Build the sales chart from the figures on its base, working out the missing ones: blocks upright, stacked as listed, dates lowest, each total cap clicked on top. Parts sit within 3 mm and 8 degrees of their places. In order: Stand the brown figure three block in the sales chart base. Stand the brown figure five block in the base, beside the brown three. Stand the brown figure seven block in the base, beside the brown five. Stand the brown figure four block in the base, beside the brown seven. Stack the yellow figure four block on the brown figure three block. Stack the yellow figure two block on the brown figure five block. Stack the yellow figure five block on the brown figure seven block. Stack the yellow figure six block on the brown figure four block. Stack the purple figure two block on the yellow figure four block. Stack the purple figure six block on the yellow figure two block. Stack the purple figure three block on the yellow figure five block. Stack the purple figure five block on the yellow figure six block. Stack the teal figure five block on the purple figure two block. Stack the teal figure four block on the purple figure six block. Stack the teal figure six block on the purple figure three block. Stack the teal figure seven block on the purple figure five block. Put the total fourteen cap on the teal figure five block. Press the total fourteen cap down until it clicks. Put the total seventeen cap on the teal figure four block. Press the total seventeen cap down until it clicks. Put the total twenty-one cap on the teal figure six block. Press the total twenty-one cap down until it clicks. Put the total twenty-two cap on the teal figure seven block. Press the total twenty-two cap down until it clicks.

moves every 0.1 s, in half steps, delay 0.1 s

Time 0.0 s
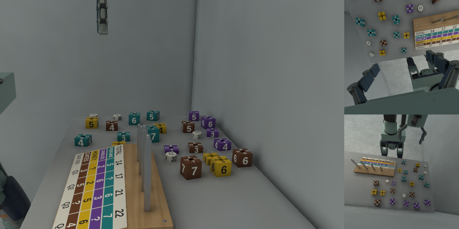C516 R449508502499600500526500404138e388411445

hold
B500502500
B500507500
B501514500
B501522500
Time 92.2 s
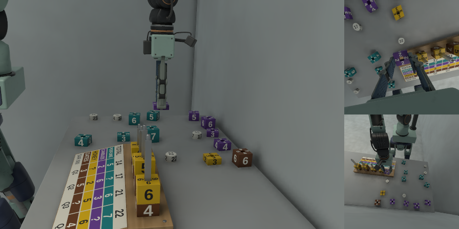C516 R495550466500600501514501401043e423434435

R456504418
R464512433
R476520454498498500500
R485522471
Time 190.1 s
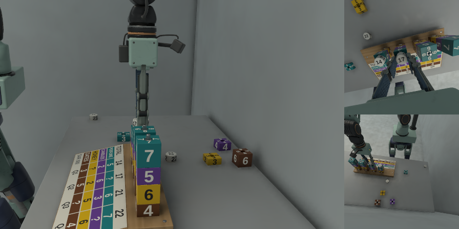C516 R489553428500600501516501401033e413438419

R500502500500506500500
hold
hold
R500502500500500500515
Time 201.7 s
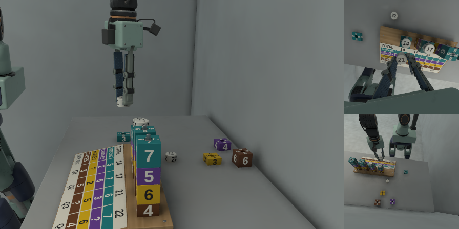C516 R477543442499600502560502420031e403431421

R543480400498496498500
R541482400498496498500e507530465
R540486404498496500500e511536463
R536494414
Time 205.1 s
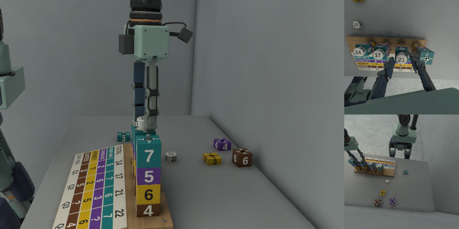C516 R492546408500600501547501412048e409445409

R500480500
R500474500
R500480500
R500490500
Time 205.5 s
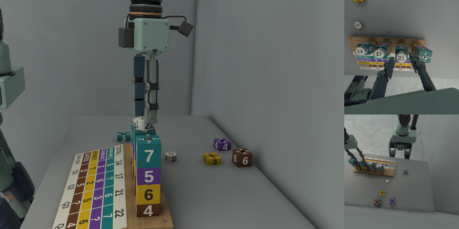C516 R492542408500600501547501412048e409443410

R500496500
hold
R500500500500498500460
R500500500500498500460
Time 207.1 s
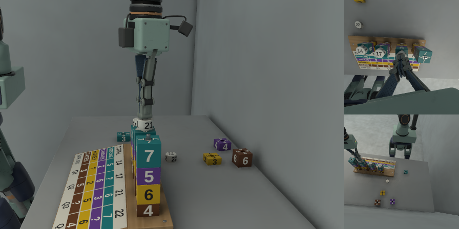C516 R492543408500600501547501412000e409444410

R500530500
R500534500
R500536500
R500536500
hold
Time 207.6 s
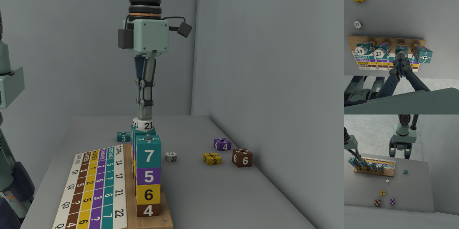C516 R492543408501600500547500412000e410444410

hold
R500532500
R500526500
R500510502
R503490506502502500500
R506470522502504500500e497490508
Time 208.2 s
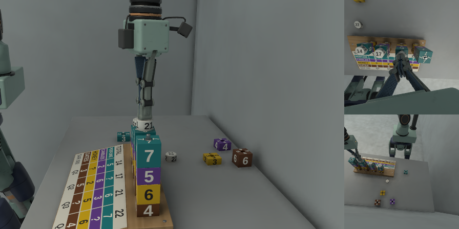C516 R492543408500600501547501412000e409443411

R508456539500506500500
R516466565500508500500
R522486586500512500500
R525502602500514500500
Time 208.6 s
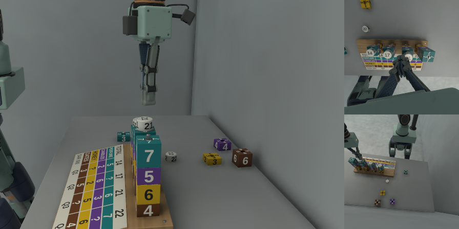C516 R494537417501600501543501410000e410440414

R526512606500514500500e539496535
R525520604500514500500e545504532
R525530604500514500540e547508534
R525540602502514500540
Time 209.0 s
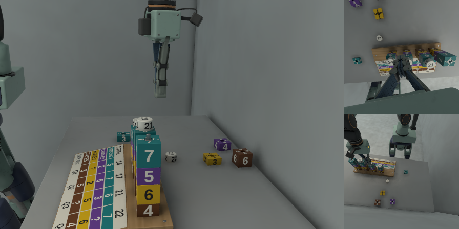C516 R500539442500600500532500405000e421439425

R525548596502514500540
R522562582500512500540
R519576573500510500531
R513586557502508498500e552540517
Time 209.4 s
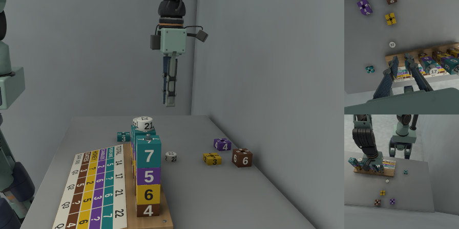C516 R504549460499600500524501403030e430442431

R510592543502506498500e547546510
R507586528
R506576518
R503556508500502498500
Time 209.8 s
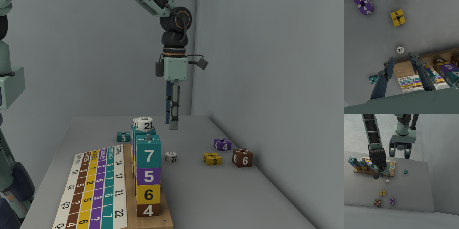C516 R507570470499600501519501402048e442454435

R500540502
R500524500
R500510498
hold
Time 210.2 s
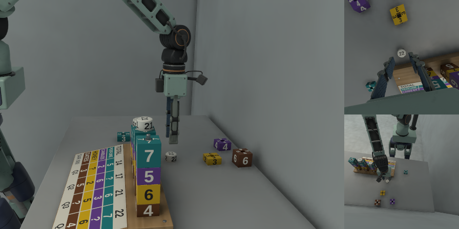C516 R507578471500600501518501402048e444456436

R500500500
hold
hold
R500504500
R500512500
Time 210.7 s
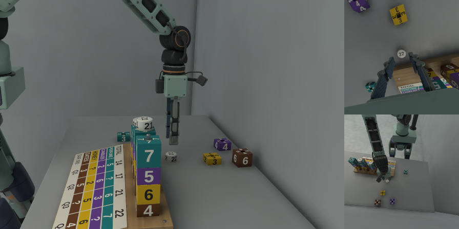C516 R507578471500600501518501402048e444456436

R500532500
R500550500
R500556500e520538496
R500550500500500500474e516534495
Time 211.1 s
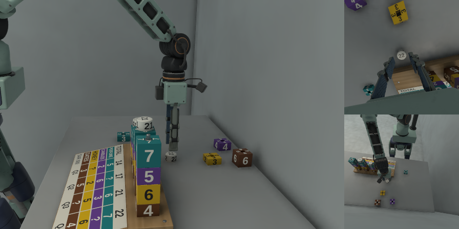C516 R507585471500600501519501402048e447460436

R500534500e512524499
R500518500e506510501
Re502502502
hold
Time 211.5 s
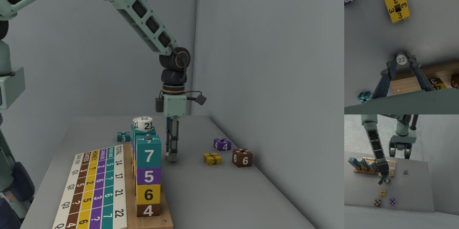C516 R507592471500600501519501402033e449465435

hold
hold
hold
R498500500
R498494500
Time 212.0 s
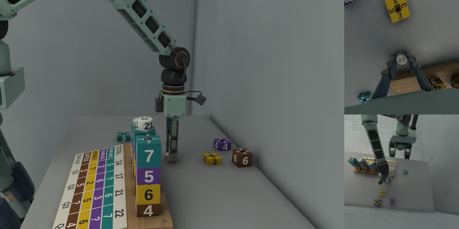C516 R507592471500600501519501402033e449465436

R500476498
R500454498
R500428496
R497410492
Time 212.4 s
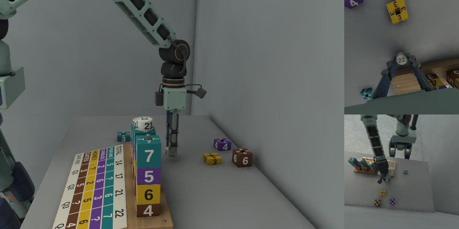C516 R507585470500600501519501402033e447461435

R497398484e459450486
R496396478500498502500
R495394468
R494398460500498502500
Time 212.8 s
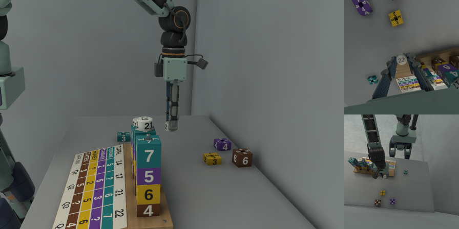C516 R506560465500600501519501402033e436447433

R493406448500496502500
R492412436e451470474
R489428423500496500500
R488440411500494500500
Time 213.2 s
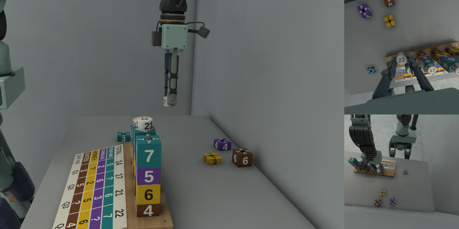C516 R504541452500600501522501403033e425440428

R485456403500494502500
R485470397500494502500
R486482391500494500500e468508461
R484492391500494500500e472514458
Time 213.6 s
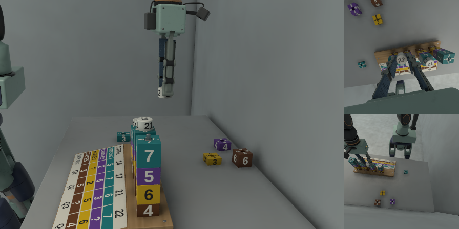C516 R501534430500600502527502404033e417439421

R484498391498494500500e476516462
R484502391498492500500
R484506393498492500500
R485510399498494500500
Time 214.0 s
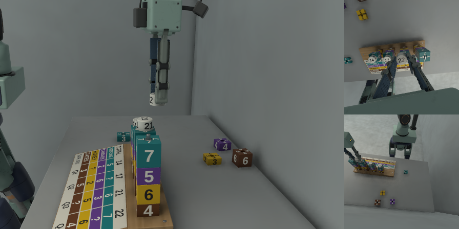C516 R498534407500600502532502405033e413443413

R488514411498496500500
R492518428500496500500
R493520448e496524478
R495522468498498500500e496520482
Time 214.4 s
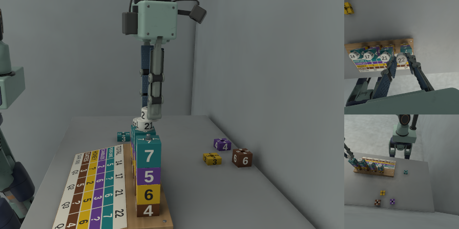C516 R496538391500600502535502406033e412449407

R497514486e499510492
R500508496
hold
hold
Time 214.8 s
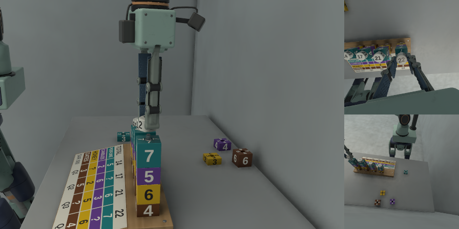C516 R496540389500600501536501407033e412450406

hold
R500502502
R500504502
R500508500500504500500
R502512500500510500500
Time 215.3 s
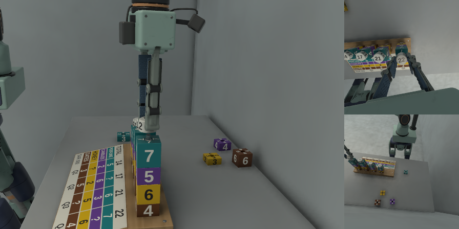C516 R496540389500600501535501406033e412450406

R502514500500518500500
R502512500500522500500
R500510500500520500500
R500508500500516498500
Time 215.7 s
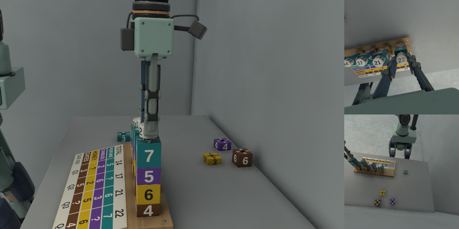C516 R496544389500600501521501402033e413451406

R500504500500512498500
R500502500
hold
hold
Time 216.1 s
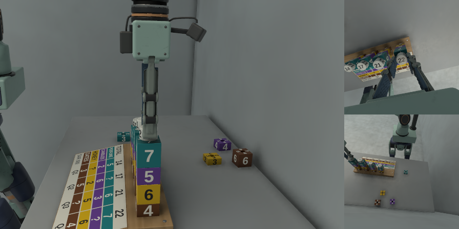C516 R496544389501600501516501401033e413450407

hold
R500500500500500500515
hold
hold
hold
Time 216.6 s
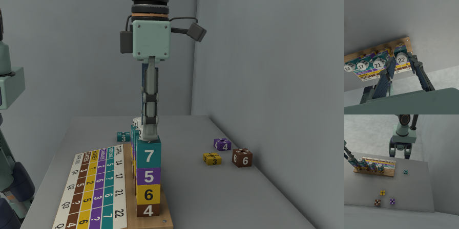C516 R496544389501600501516501401048e413450407

R498498500
R498494500
R500486500
R500476500
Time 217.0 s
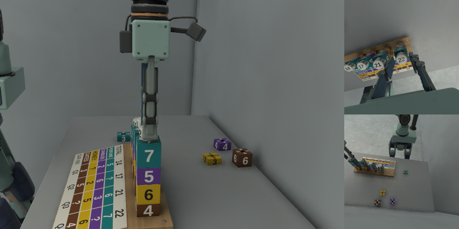C516 R496543389501600501516501401048e412449407

R500476500
R500484498
R500492498
hold
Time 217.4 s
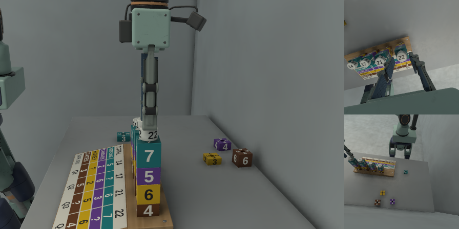C516 R496539389501600501516501401048e412448408

hold
R500500500500500500460
R500500500500500500460
R500500500500500500460
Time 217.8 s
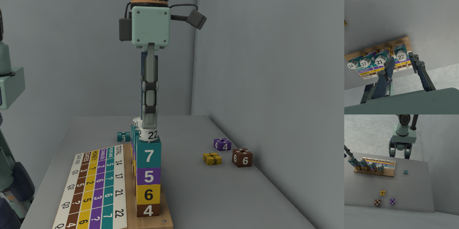C516 R496539389501600501516501401039e412448408

R500500500500500500461
hold
hold
hold
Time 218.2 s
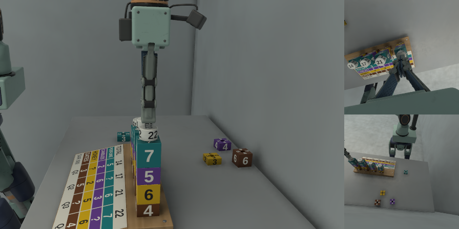C516 R496539388501600501516501401000e412448408

hold
R500502500
R500506500
R500510500
